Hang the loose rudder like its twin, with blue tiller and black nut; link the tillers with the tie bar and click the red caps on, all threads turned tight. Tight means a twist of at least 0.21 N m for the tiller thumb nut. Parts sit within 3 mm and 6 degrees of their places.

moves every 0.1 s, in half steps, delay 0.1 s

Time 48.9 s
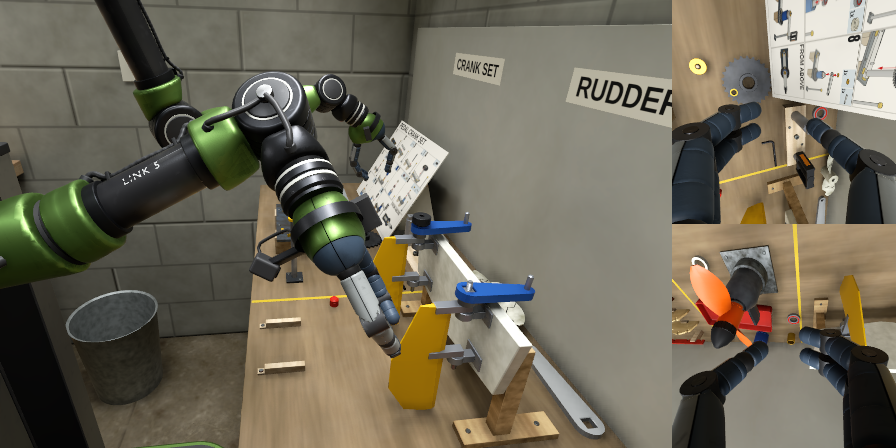C525 R513564331548587490493515599029t500476646i512523647m488522647e406545330 L528578504529595513596471499043t500531645i512470647m488470647e420542455

L425550606495462506500
L421550603495462506500
L416550600495462506500
L413550595495462506500
L410550592494462506500
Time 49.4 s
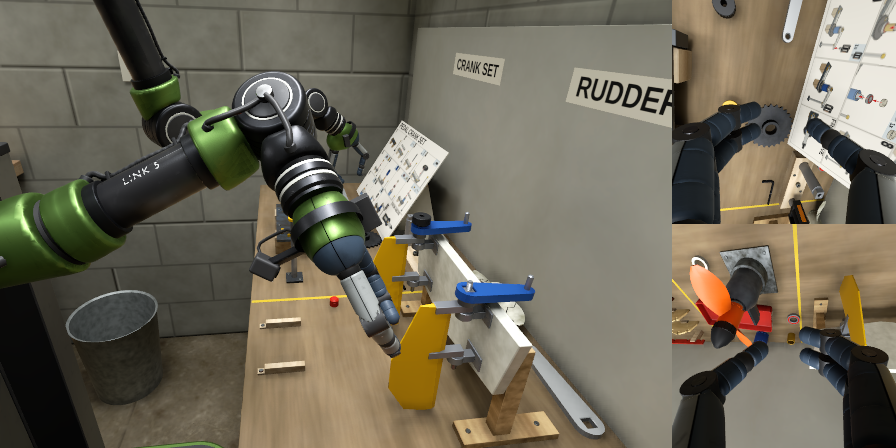C525 R513564331548587490493515599029t500476646i512523647m488522647e406545330 L510590529521597516592475530043t500531645i512470647m488470647e417542458

L406550587494464506500
L406548580494466506500
L416542567495470504500
L432532551497474503500
L455520531499484503500
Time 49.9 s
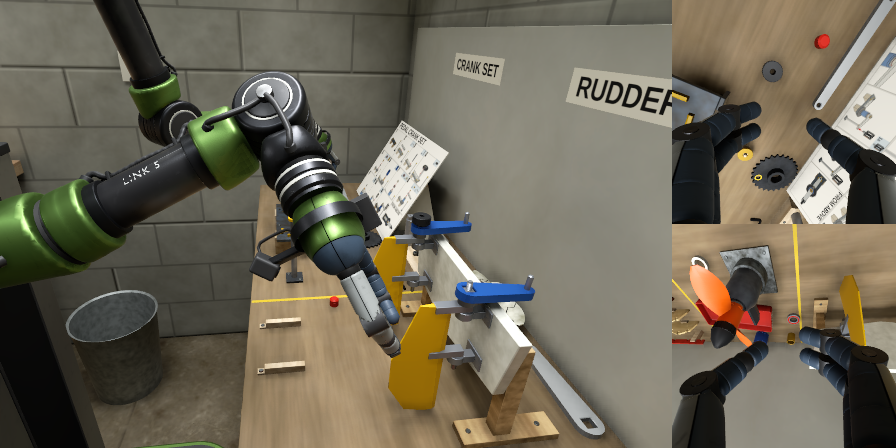C525 R513564331548587490493515599029t500476646i512523647m488522647e406545330 L490601547513598515582481554043t500531645i512470647m488470647e415542462

hold
hold
hold
hold
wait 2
L499496496
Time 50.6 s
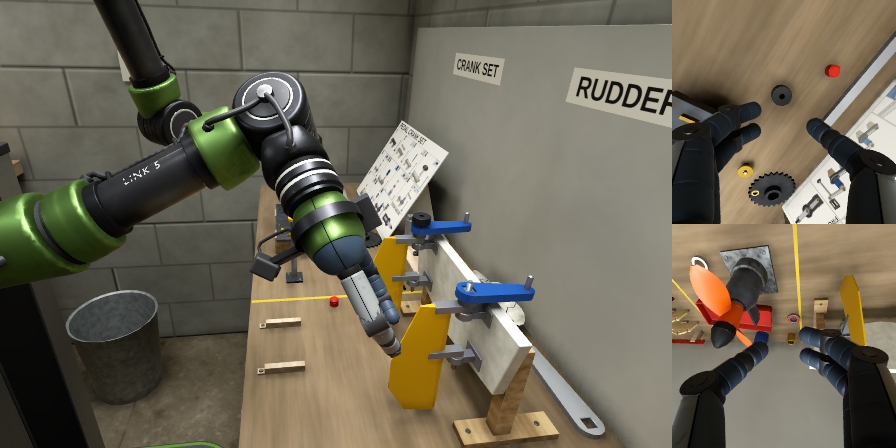C525 R513564331548587490493515599029t500476646i512523647m488522647e406545330 L485604551511598515578482560043t500531645i512470647m488470647e414542463

hold
hold
L499498496
hold
hold
L501516504495500504500
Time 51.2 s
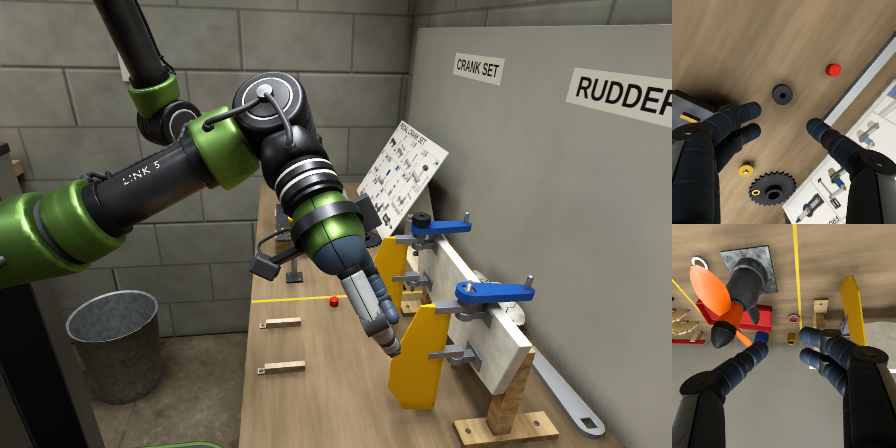C525 R513564331548587490493515599029t500476646i512523647m488522647e406545330 L485604551511598515578482560043t500531645i512470647m488470647e414542463

L504536507488500510500
L509560514481500514500
L512574517476500518500
L511574515478500517500
L508564512483500514500
